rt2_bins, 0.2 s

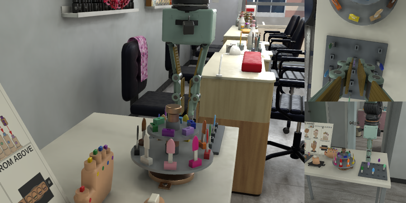R 667 -282 953, 0 0 -100, 100 0 0, 13. Camera 515 586 1215, 26 -93 -28, -96 -27 2

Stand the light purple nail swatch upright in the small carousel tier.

0 128 128 119 129 128 128 236
